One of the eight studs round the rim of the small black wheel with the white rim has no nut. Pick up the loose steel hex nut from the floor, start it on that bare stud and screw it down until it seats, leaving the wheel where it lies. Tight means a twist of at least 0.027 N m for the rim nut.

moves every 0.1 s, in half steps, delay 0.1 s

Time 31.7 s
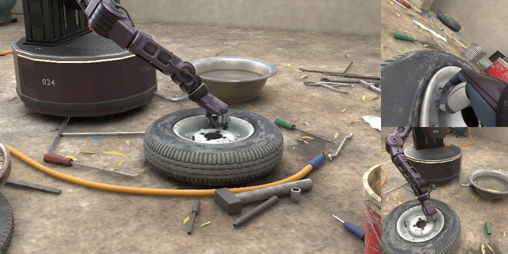C521 R521651649506599509595497469008t513525604i512556606m505537562r492534555l482533550e441570656

R517498487i501495499
R528498487i500498499
R527498495i500501500
R520498503
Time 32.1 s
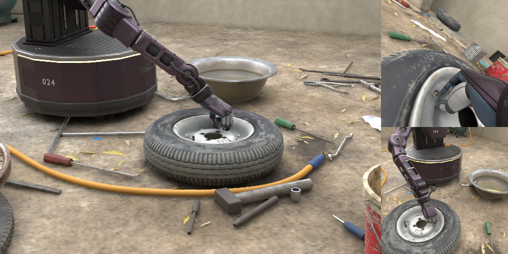C521 R525651647506599509595497469006t513525604i513552605m505537562r492534555l482533550e446571659

R507498509
R497498514
R494498515
R499498519t502500500e501494498
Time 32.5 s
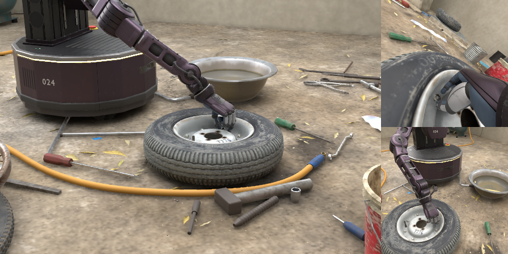C521 R525651649506599509595497469008t511524605i513553605m505537562r492534555l482533550e446570659

R506498517t503501500
R509498516
R493500512
R480498514
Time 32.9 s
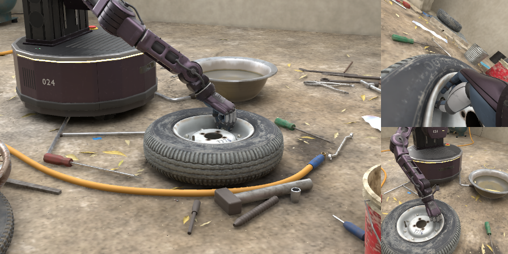C521 R526651652506599509595497469009t513524605i513554605m505537562r492534555l482533550e446570659

R482500504
R493500491t499500500
R493500485
R489498483i499500500
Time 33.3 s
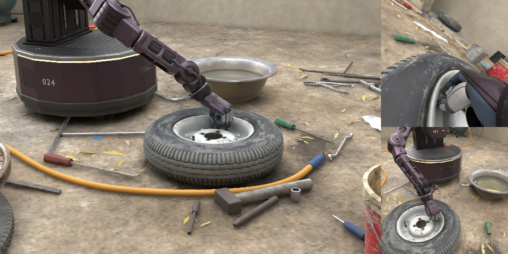C521 R523652652506599509595497469008t513525605i513555606m505537562r492534555l482533550e444570658

R485498488i499499500
R484498492i499497500
R490500492i500496499
R502500490i500495499
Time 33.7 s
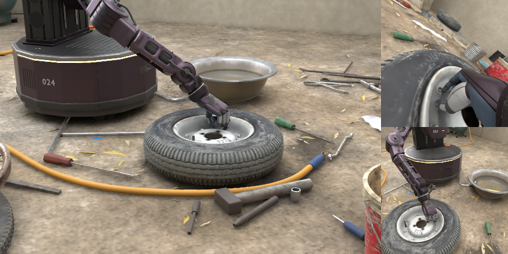C521 R521652649506599509595497469009t513525605i512556606m505537562r492534555l482533550e442569656

R517498487i500496499
R528498489i500499500
R527498495i500501500e535498521
R520498503
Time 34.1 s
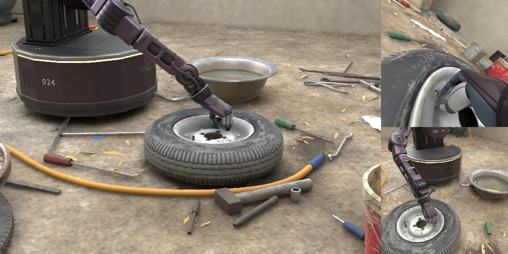C521 R525652647506599509595497469007t513525605i513553605m505537562r492534555l482533550e447569659

R508498507
R495500513
R494500517
R499498519t502501500
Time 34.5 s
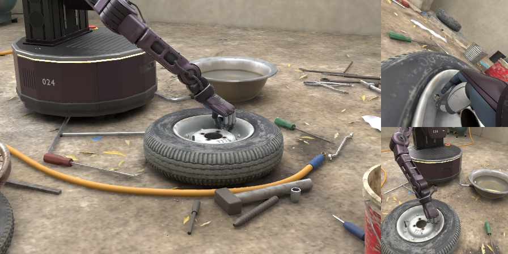C521 R525652649506599509595497469008t511525605i513553605m505537562r492534555l482533550e448568659

R506498517t503501500
R507500515
R494500515t503503499
R481500512
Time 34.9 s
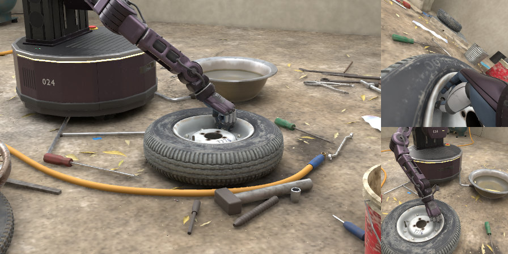C521 R526652652506599509595497469009t513524605i513554605m505537562r492534555l482533550e447569659

R483500505
R492498493t499500500
R499498491t499499501e506490500
hold
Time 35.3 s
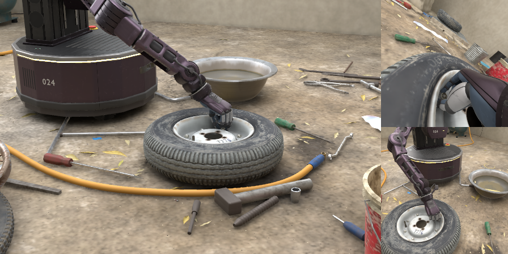C521 R524652652506599509595497469007t513526604i513554605m505537562r492534555l482533550e446568658

Ri500499500
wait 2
Ri500498500
R498500499t500499500
R496500499
Ri500498499
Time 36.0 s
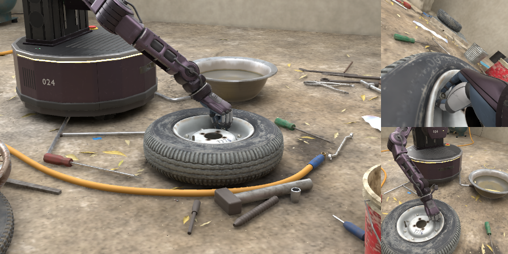C521 R524652652506599509595497469008t513525605i513555606m505537562r492534555l482533550e446568658

R498500499
hold
Ri500497499
Rt500499499
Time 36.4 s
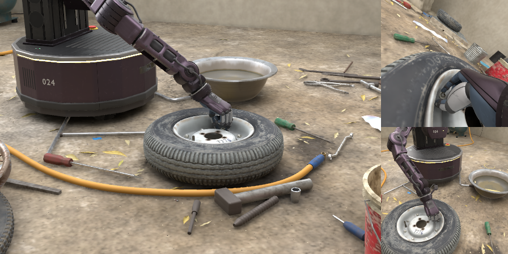C521 R523652651506599509595497469008t513525605i513555606m505537562r492534555l482533550e446568658

Rt499499499i499496499e489516500
Re483528500
Ri500496499e478530501
Rt500500501e480530503
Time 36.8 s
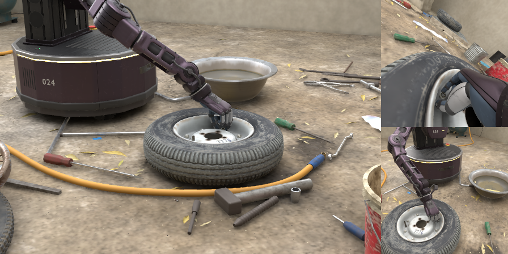C521 R523652652506599509595497469009t512524604i512555605m505537562r492534555l482533550e443572658

Ri500495499e481530506
Re483530506
Rt500501500e484530509
hold
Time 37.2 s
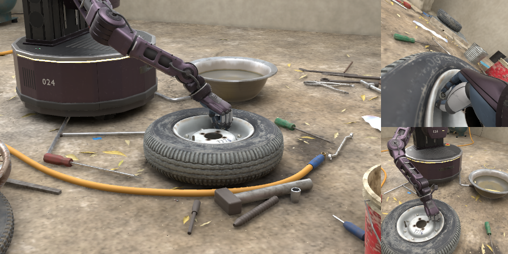C521 R523652652506599509595497469008t512524605i513554606m505537562r492534555l482533550e439578659

hold
hold
Ri500494499
R497500497t500501500
R493502491500502500500t501501500
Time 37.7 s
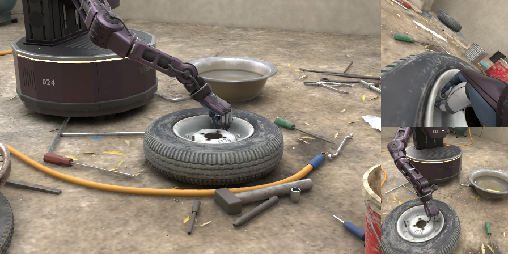C521 R523652652506599509595497469008t512525605i512554606m505537562r492534555l482533550e439578660

R487502489497504501500
R482502491497504501500i500494498
R485500494499504502500t500499500
R494500493499504502500t499498500i501493497
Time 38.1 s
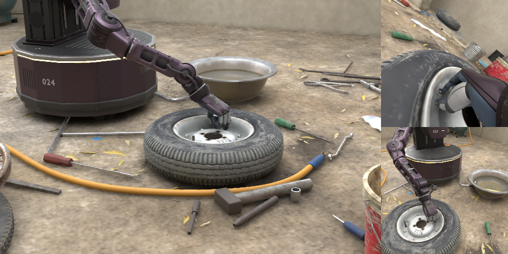C521 R521652649506600508594497467005t514527604i513554606m505537562r492534555l482533550e437578658

R508500490t499497500
R524500487498504499500i500498499
R529500490t498498500i499503501
R527502497i499505502
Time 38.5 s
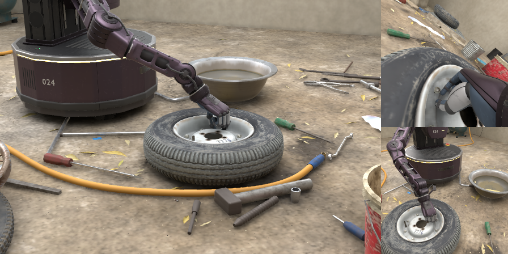C521 R523652647506600507593497464006t513524604i514548603m505537562r492534555l482533550e441578661

R515502506
R502502511t499502500
R494502515
R496502518500500500500t502502501i500501500
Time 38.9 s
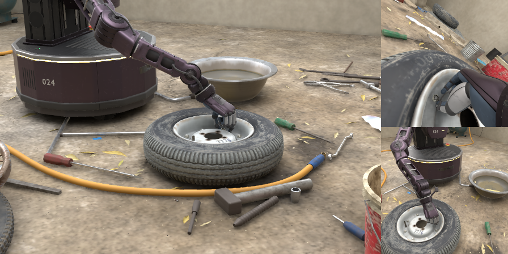C521 R525652648506600507593497464007t510525604i513553605m505537562r492534555l482533550e442579661

R501502520t503500501
R508502518
R506502519t505499501
R490504520t506501500
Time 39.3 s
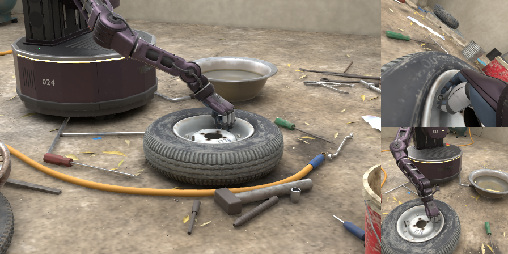C521 R526652651505600507593498464009t509523605i513553605m505537562r492534555l482533550e442579662

R481504512t507502500
R486504497
R494502487
R491502484
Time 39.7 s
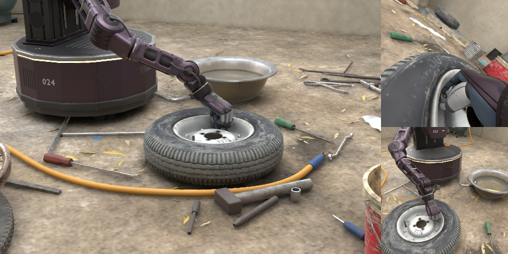C521 R524652652506600507593497464006t516527604i513555605m505537562r492534555l482533550e439579660

R486502486t498498500
R483502494t497497500i500498500
R485502494t496497501i500497500
R493502491t496497501i500496500
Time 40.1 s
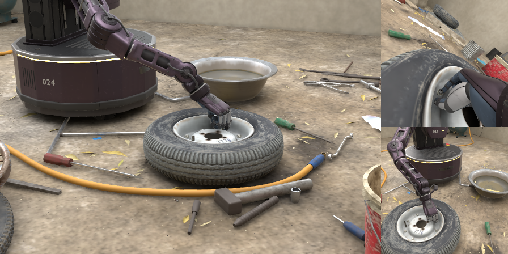C521 R521652650506600507593497464008t516526604i512557606m505537562r492534555l482533550e437579659

R507502488i500495499
R523504485t496498500
R528504489t496499500i500500499
R522504498i500502500
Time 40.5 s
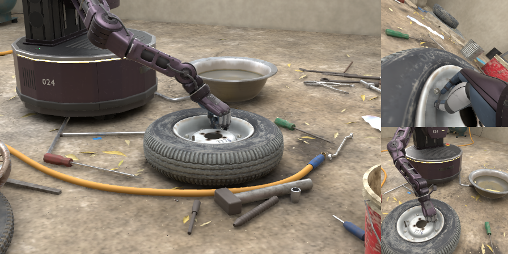C521 R524652647505600508593498464010t513522605i513552605m505537562r492534555l482533550e441579661

R513504505t498503499
R502506511
R496506516t501505499
R498504518t502504499
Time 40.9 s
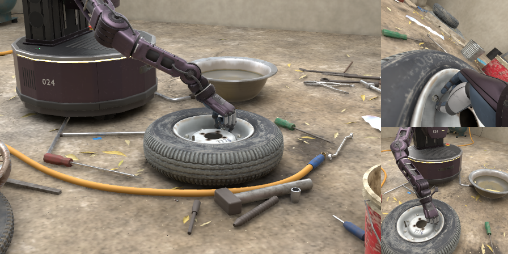C521 R525652648505600507593498464009t509523604i513553605m505537562r492534555l482533550e442579661

R501504520t503503500
R508504520t504501500
R504504518t506501501
R490504520t508501501
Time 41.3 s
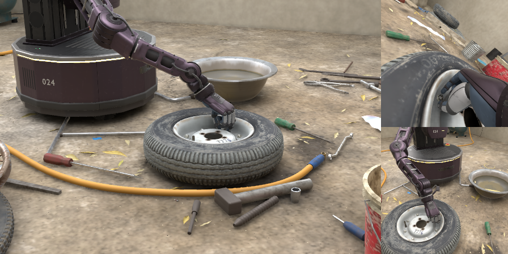C521 R526652651505600507593498464008t507524604i513553605m505537562r492534555l482533550e441579662

R481504512t509503500
R488504498
R494504487t504498501
R491502484t502498501
